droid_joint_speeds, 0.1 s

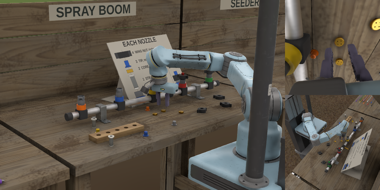R joints 43 84 99 110 139 -127 2, 542 18 861, 4 -12 -99, -93 -36 0, 28. Torso joints 449. Base. Camera -745 1193 1375, 74 -62 -27, -64 -77 1

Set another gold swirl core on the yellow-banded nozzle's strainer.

[0.04, 0.06, -0.03, 0.04, -0.08, 0.02, -0.02, 0.62, 0.000, 0.000, 0.000, 0.00]
